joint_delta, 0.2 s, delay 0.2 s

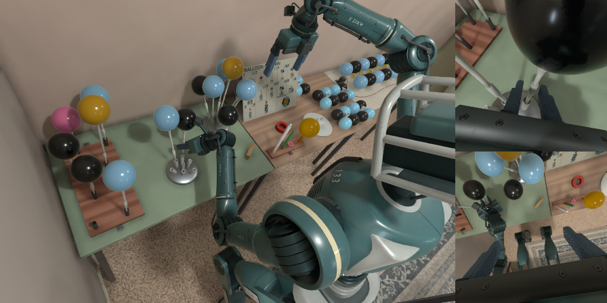R joints 134 11 -112 67 -46 97 -130, 478 -54 469, 0 0 -100, 0 -100 0, 110. L joints 23 1 -23 90 -27 -85 30, 574 188 77, 58 39 -71, 28 -92 -27, 28. Torso joints 305. Base. Camera 43 534 908, 41 -47 -78, -51 -83 23

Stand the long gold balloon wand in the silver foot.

R501500500499500501500500 L490503485528498479505501 B500500500
